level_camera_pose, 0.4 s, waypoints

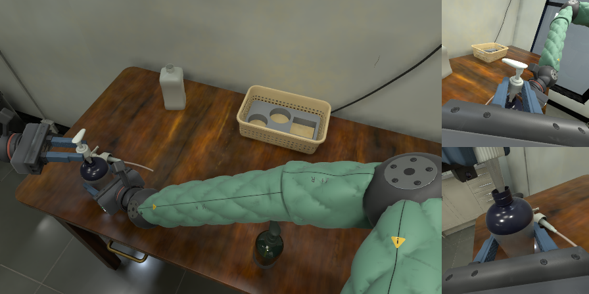R -318 664 405, -76 31 57, 60 0 80, 63. L -325 545 405, 98 17 6, 6 1 -100, 26. Base. Camera 722, 0 79 61, 100 0 0
R421666351424531557560500580063 L419636351598517506506501400026 B500500500

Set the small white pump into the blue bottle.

R421666351424531557560500580057 L419641351598517506506500400018
